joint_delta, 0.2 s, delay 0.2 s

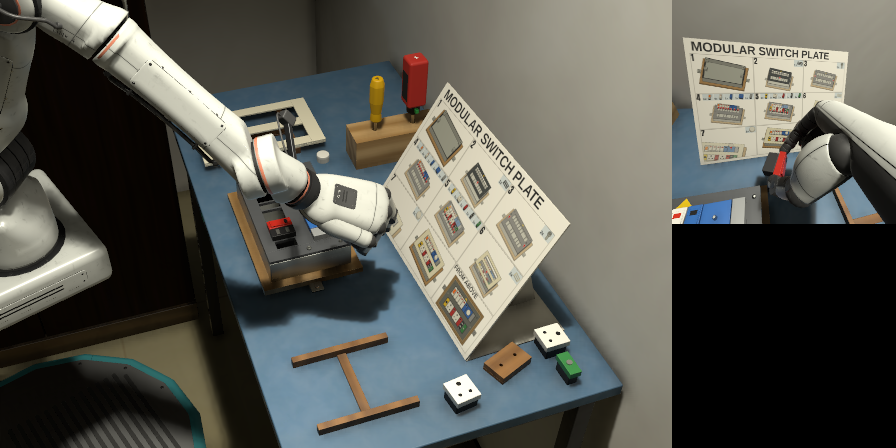R joints 50 17 116 67 28 -67, 548 -368 137, 33 29 -90, 69 -72 2, 23, tips 21 35 177, 22 96 178, 9 64 89, -15 60 80, -31 59 73. Torso joints 496. Base. Camera -160 -1231 1155, 45 59 -67, 79 -61 -1

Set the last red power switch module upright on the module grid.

R416402525117438850485t501515497i502486496m500500500r500500500l501500500 B500500500
